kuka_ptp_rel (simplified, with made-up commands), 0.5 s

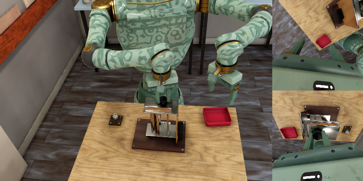R joints 90 12 -74 83 127 -128 -69, 513 -26 232, -1 1 -100, 5 -100 -2, 28. L joints 105 32 -88 82 133 -117 29, 561 183 269, 1 0 -100, -87 -50 -1, 84. Torso joints 300. Camera 1248 -108 955, -74 -2 -67, 6 99 -10

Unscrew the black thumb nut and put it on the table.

R: PTP_REL {A1 -5.78, A2 -2.15, A3 8.60, A4 0.19, A5 1.07, A6 -11.89, A7 -48.07}
R: GRIP(19.4)
L: PTP_REL {A1 -0.06, A2 0.08, A3 0.00, A4 0.14, A5 -0.07, A6 0.06, A7 0.02}
